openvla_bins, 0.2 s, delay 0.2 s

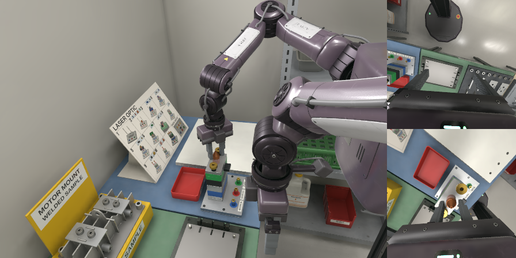R 79 86 928, 9 82 56, 92 -29 28, 33. L 152 192 551, 9 83 56, -12 56 -82, 110. Base. Camera 782, -9 -82 -56

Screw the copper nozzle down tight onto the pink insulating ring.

128 128 128 120 58 80 77 128 128 128 128 128 128 255 128 128 128
